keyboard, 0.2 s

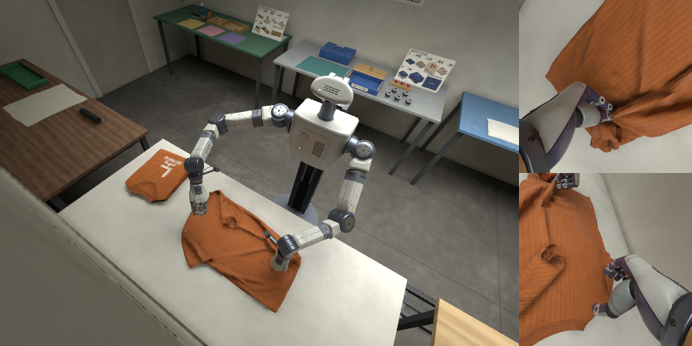R -217 1030 610, -8 100 -2, 29 0 -96, 64, tips 15 7 124, 21 86 126, 4 86 125, -13 87 121, -28 89 109. L 182 1137 401, 35 82 45, 51 -58 64, 0, tips 16 -42 126, 27 -51 126, 4 -51 127, -12 -47 121, -27 -49 109. Base. Camera 1183, 5 77 63, 100 -7 0

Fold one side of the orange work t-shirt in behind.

R> x1 L> a1 f5 s3 i1 l1
